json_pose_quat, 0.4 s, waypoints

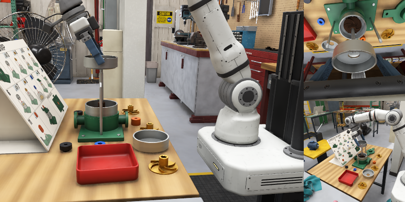R 536 7 228, -50 0 -87, 0 -100 0, 100. Camera 516 869 319, -16 -96 -25, -99 15 3
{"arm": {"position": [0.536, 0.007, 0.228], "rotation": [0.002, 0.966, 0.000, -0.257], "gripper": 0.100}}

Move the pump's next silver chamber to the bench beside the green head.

{"arm": {"position": [0.528, -0.024, 0.262], "rotation": [0.002, 0.966, 0.000, -0.259], "gripper": 0.090}}
